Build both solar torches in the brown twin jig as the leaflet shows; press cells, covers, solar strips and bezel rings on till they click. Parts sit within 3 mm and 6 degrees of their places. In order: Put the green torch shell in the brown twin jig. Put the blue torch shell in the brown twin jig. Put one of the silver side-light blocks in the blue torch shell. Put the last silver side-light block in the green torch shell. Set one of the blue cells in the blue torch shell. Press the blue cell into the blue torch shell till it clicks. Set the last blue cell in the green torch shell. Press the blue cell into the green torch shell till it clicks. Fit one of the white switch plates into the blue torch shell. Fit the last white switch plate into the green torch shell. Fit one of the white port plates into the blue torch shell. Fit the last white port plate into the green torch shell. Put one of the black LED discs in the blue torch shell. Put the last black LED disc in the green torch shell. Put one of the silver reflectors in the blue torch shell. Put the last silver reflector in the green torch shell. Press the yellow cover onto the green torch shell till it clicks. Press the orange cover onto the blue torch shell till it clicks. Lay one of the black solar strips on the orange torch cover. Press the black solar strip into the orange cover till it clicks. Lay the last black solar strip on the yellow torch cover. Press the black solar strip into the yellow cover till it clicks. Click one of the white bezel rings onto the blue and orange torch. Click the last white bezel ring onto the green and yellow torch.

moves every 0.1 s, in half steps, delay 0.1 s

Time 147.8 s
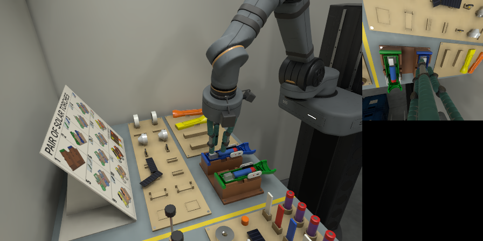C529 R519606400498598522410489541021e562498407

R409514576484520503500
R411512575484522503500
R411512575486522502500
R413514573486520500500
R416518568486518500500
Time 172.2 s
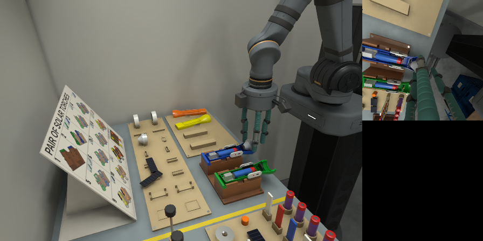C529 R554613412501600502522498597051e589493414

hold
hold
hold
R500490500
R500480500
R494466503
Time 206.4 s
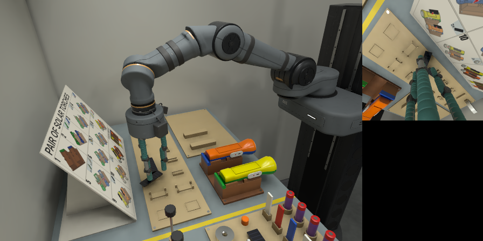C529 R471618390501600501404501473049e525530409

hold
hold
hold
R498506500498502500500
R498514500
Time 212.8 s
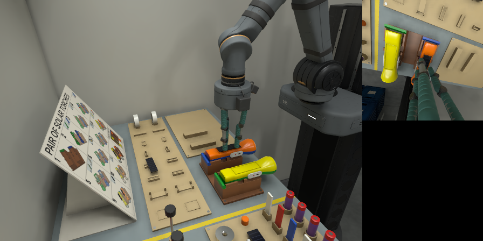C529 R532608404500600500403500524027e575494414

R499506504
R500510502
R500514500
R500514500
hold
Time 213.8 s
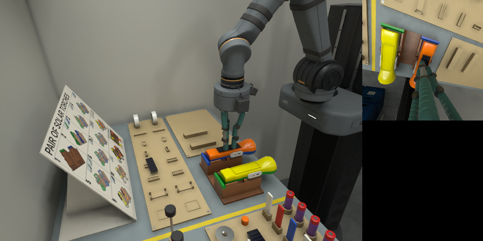C529 R532609405500600500403500524016e573495414

R500508498
R498498498
R492480499500498500500
R482466501500496500532
R460470501500490500500
R433486501500482498500
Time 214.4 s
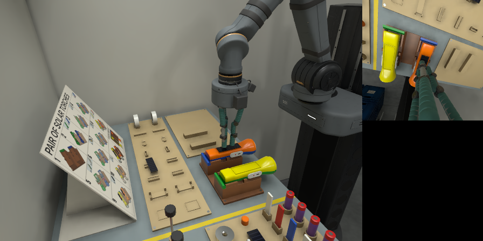C529 R530605405500600500403500522017e574494415

R411504500502476498500e424528496
R397516501500474498500e410540494
R393522501500474498500
R391524502500472500500
R389524502500472500500
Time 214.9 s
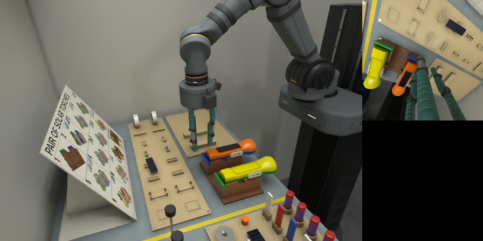C529 R506606406503600501400503501048e553502415

R389522502500472500500
R391522502498472500500
R395524501498472500500
R409526501500476500500
R429528499500482500500
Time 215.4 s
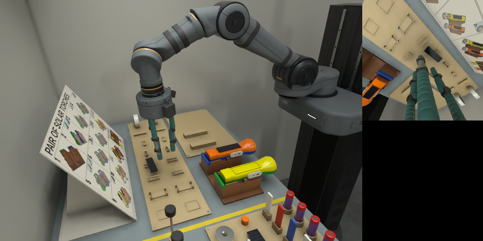C529 R476612406505600503403506475048e527522418

R457526499498490502500
R480520499
R491508497498498502500
hold
hold
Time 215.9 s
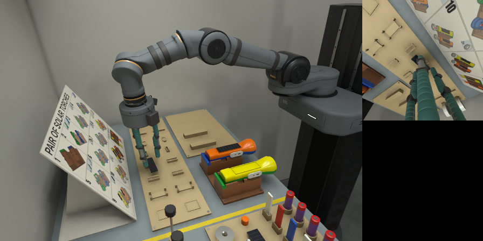C529 R466618406505600503406506466048e518536419

hold
R500506500
R500514502
R500522502500500498500
R500526502498498498500
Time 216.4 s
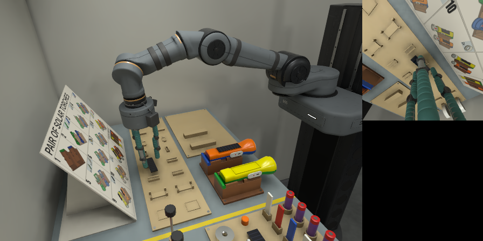C529 R466620407505600503406506466048e518536419

R500522500
R500516502500500500500
hold
R500502500
hold
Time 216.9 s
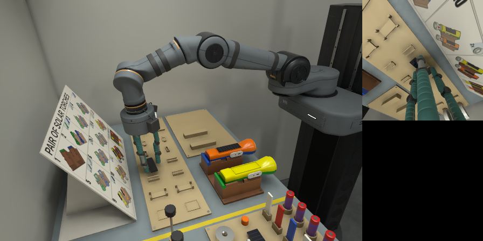C529 R466625407506600502406506465048e517538419

R500500500500500500483
hold
hold
hold
hold
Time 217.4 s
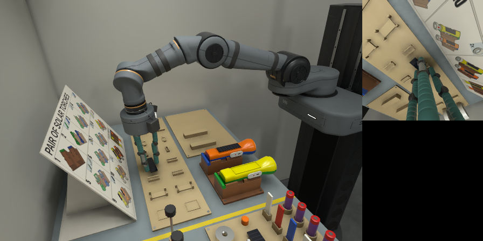C529 R466625407506600502406506465037e517538419

hold
R502500498
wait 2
R502492498
R502482498
R506466499500504500500
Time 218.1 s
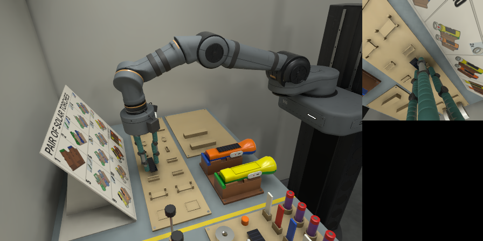C529 R466624407506600502406506465036e517538419

R516454497500512500500
R540452487500526500500
R565458477502540502500
R588468469504554501500e577424465
R602476467504564501500e587432461
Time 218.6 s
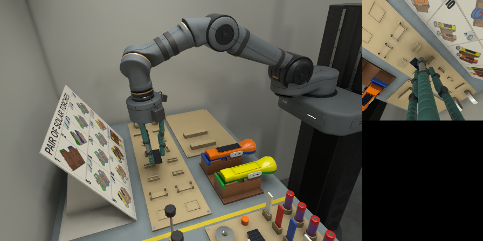C529 R474613404505600501401505484036e526524417

R608482466504568501500
R608482466502568500500
R606482464502568500500
R606482464502568500500
R608482464502566500500
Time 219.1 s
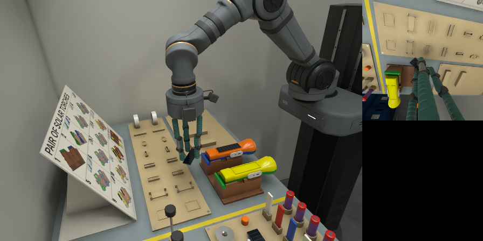C529 R502607394502600500411502545036e551507409

R608482464502566500500
R604484467502566500500
R596488468500564500500
R579500473500552500500
R556514481502536498500
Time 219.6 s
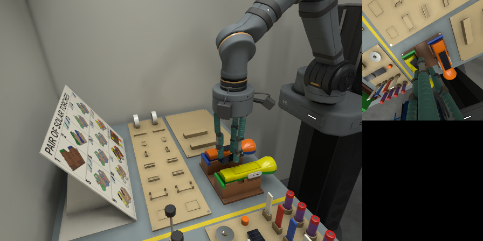C529 R531603385500600500454500589036e577497404

R529522489500520498500
R510524496500508500500
hold
hold
R500500500
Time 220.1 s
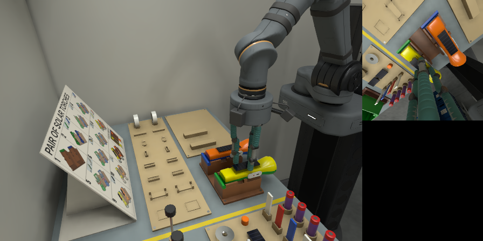C529 R539607382500600500471500596036e581498401

hold
hold
R500502500504502497500
R500502500508502497500
R500504500508502497500
R500504500506502499500
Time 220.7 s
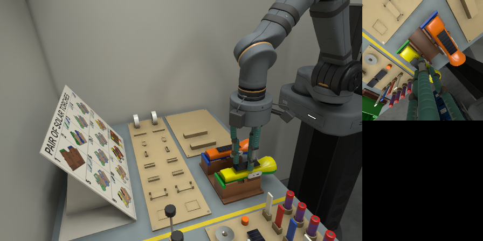C529 R539608382502600503472497596036e580498400

R502506500
R500506500
R500504500
hold
hold
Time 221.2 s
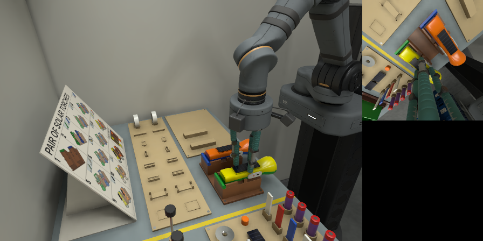C529 R539609382502600506472495596036e579499399

R500502500502500500510
R500502500502500498507
hold
hold
hold
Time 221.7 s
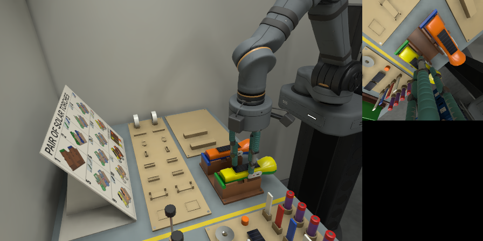C529 R539609382503600506472495596043e578499399

hold
hold
R500494500
R500488500
R500490500
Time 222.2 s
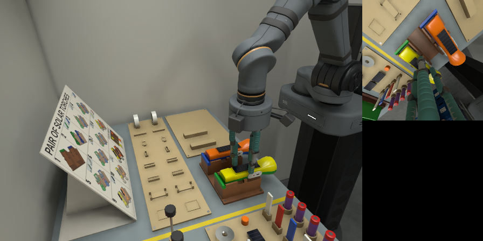C529 R539609382503600506472495596043e578499399

R500496500498500502473
R500500498496500503500
R501502496494500503500
R501502496492500503500
R501502496492500503500
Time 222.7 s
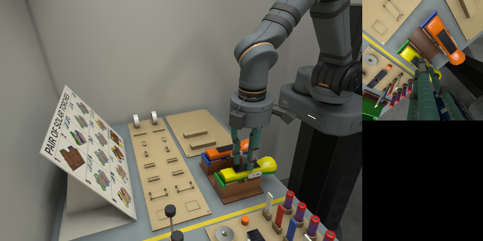C529 R539607381501600504473497596028e580498400

R500506498494500503500
R500510498
R500512498
R500512500
R502514500
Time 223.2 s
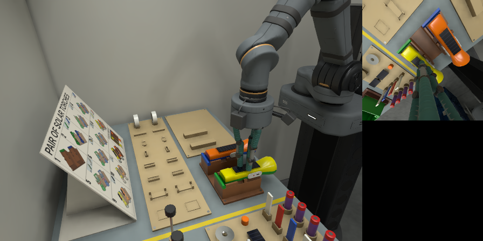C529 R539609381500600500473500596016e581498401

R502518500
R502518500
hold
hold
R500508500
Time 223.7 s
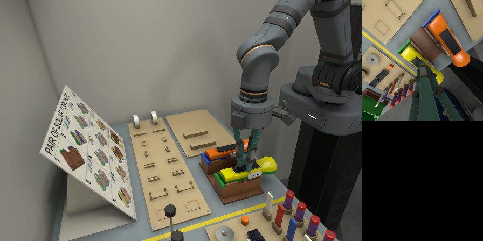C529 R539609381499600499473500596016e580498401

R498500502
R490488516500502500500
R479478534500504500540
R463482557500508500540
R447492575500512500540
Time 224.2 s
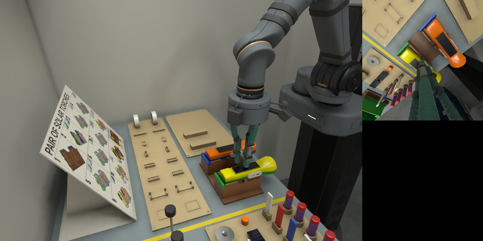C529 R537607384500600500474500597018e580497403

R439500587500512500540e461506535
R436504594500512500540
R439504595500514500537
R437504595502514502500
R434506594502514502500
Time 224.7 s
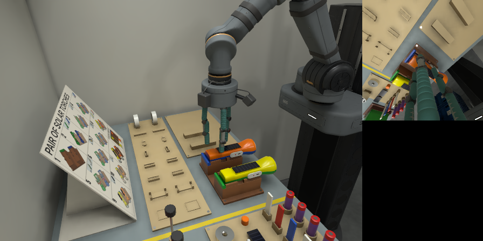C529 R521607408500600499485501599059e569498414

R436506594500512500500
R438504593500512500500
R437504595500514502500
R436506594500514502500
R436506594502514502500
